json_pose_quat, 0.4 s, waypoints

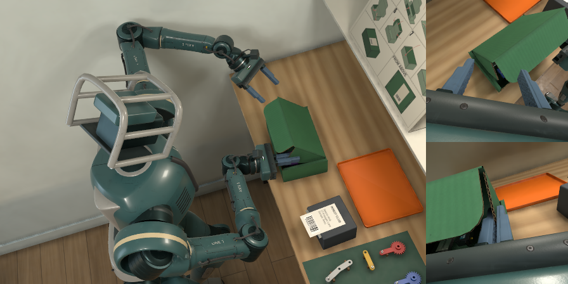R 459 171 109, 99 8 -14, 7 -100 -3, 2. L 408 386 206, 59 -41 -70, -67 -73 -13, 71. Base. Camera 352 -807 1591, -8 59 -80, 98 -7 -16
{"right": {"position": [0.459, 0.171, 0.109], "rotation": [0.035, -0.756, -0.018, -0.654], "gripper": 0.002}, "left": {"position": [0.408, 0.386, 0.206], "rotation": [0.082, 0.849, -0.359, 0.379], "gripper": 0.071}, "base": [0.000, 0.000, 0.000]}

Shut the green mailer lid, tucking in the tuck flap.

{"right": {"rotation": [0.034, -0.754, -0.017, -0.656], "gripper": 0.000}, "left": {"position": [0.433, 0.326, 0.208], "rotation": [0.137, 0.806, -0.541, 0.195], "gripper": 0.085}}
